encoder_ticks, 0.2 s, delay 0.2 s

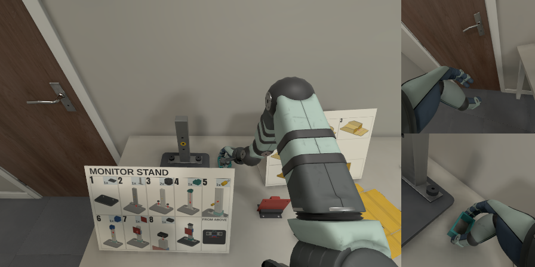R joints 114 21 -14 104 -24 28 0, 516 -314 30, 11 32 -94, 93 -36 -1, 48, tips 13 4 105, 20 65 105, 5 65 105, -9 36 47. L joints 159 45 -21 109 -10 -5 -22, 505 394 213, 15 -40 -91, -96 -27 -4, 34, tips 13 -16 104, 20 -62 105, 5 -62 106, -8 -34 55. Torso joints 737. Base. Head -24 46. Camera 128 -32 692, 63 -29 -72, -41 -91 0
3345,2286,1891,3232,1770,2366,2047,48,13,4,105,20,65,105,5,65,105,-9,36,47,3859,2561,1805,3284,1939,1992,1803,34,13,-16,104,20,-62,105,5,-62,106,-8,-34,55,737,0,0,2048,1773,2568

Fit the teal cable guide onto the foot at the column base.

3326,2308,1836,3193,1598,2255,1841,33,14,27,102,19,54,103,5,54,102,-9,35,47,3859,2561,1804,3284,1939,1992,1803,34,13,-15,104,20,-62,105,5,-62,106,-8,-34,55,737,0,0,2048,1774,2568
